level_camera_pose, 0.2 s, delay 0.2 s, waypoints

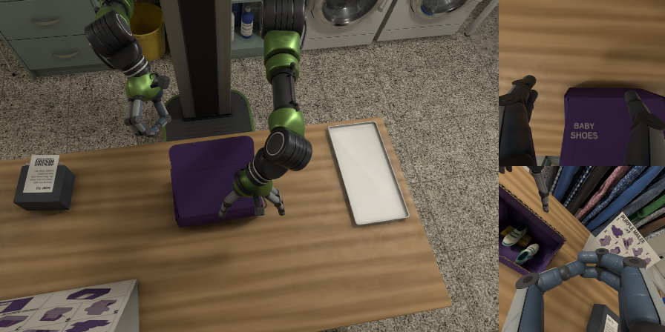R -185 729 405, 15 49 -86, -60 -65 -47, 0, tips 0 -3 126, 12 3 128, -12 3 129. L 54 851 272, 5 97 -23, -99 2 -10, 126, tips 0 75 145, 12 -74 146, -12 -74 146. Base. Camera 1010, 5 91 42, 100 -6 0
R454682351515549414440435453000t500500500i500500500m500500500 L513713318505597477401502490126t500500500i500500500m500500500 B500500500

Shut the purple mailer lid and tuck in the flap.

R462678349516549414459424449000t500507496i500494498m500494497 L502724316505596474401502490126
